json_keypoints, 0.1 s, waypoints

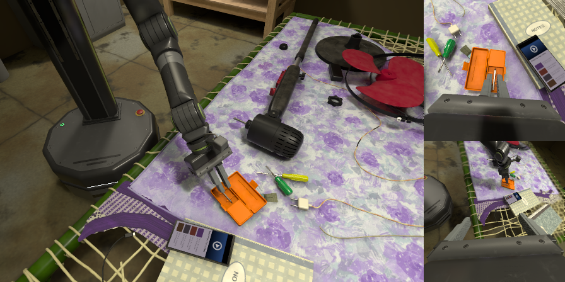R 614 4 288, -17 73 -66, 79 50 35, 110. L 567 454 59, 47 30 -83, 46 -89 -6, 11. Camera 890 365 624, -65 12 -75, 21 98 -2
{"right": {"points": [634.9, -84.1, 367.2, 562.9, -29.3, 265.0, 665.4, 36.4, 310.7]}, "left": {"points": [510.0, 417.8, 158.4, 573.6, 440.6, 58.1, 559.6, 467.8, 60.1]}}

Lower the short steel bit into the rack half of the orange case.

{"right": {"points": [634.0, -83.7, 367.7, 562.1, -28.9, 265.5, 664.6, 36.7, 311.3]}, "left": {"points": [483.9, 400.3, 168.6, 544.9, 433.6, 68.5, 517.0, 465.7, 71.3]}}
